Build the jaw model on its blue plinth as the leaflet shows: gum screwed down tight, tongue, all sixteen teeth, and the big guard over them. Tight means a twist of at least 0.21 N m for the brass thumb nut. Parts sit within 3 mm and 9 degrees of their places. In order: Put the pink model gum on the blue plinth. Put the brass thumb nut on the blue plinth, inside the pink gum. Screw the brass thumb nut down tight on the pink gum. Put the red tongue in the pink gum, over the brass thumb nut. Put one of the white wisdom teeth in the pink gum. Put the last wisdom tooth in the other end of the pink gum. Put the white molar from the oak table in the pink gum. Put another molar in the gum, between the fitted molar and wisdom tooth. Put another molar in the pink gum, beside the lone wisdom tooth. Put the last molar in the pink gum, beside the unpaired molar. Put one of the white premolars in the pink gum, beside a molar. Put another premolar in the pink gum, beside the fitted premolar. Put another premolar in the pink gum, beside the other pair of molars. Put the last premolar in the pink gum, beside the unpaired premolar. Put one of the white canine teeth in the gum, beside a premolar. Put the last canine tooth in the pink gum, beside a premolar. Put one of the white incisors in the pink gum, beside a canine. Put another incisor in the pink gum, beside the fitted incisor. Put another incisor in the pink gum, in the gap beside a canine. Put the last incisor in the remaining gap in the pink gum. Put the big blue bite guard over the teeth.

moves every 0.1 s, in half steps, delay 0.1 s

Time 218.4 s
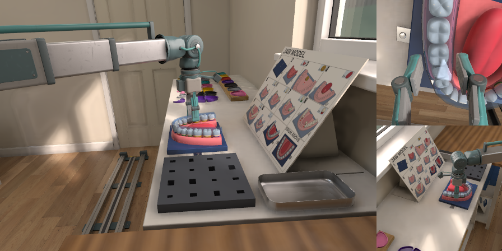C521 R500568454500600500528500404045e480511439

hold
R500490500
R498466501
R498438501
R495412497
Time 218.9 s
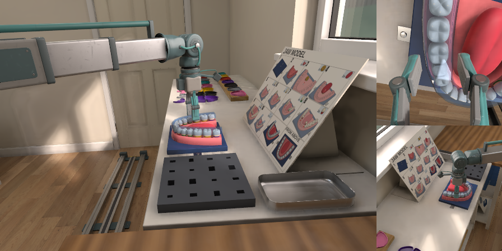C521 R500567454500600500528500404045e480509439

R492396494500500500515
R484390488
R472398479
R456418468
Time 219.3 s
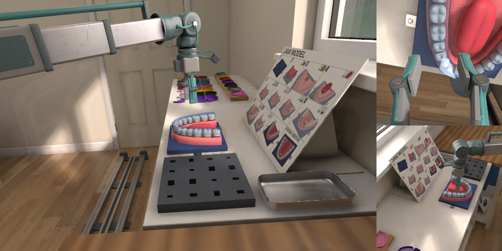C521 R499552454500600500528500404045e479495438

R447446460
R450484461
R461508470
R478514484
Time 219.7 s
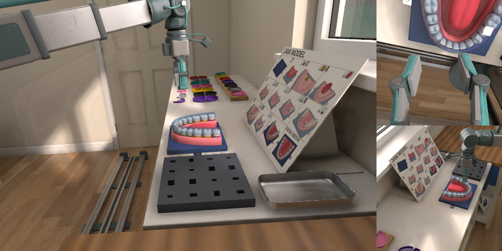C521 R491538447500600500528500404049e471485433

hold
hold
hold
hold
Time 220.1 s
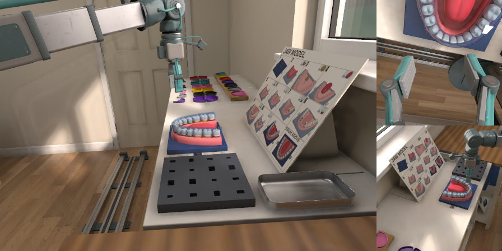C521 R488540445500600500528500404060e469487430

hold
hold
hold
hold
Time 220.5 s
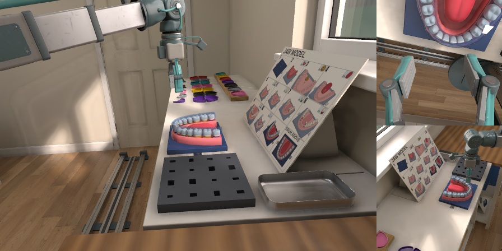C521 R488540445500600500528500404060e469487431

hold
hold
hold
hold
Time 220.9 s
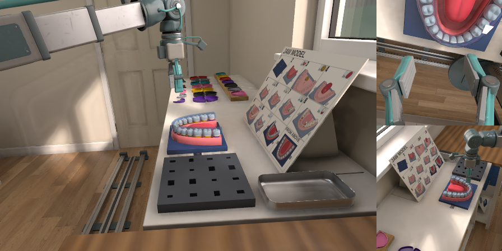C521 R488540445500600500528500404060e469487431

done
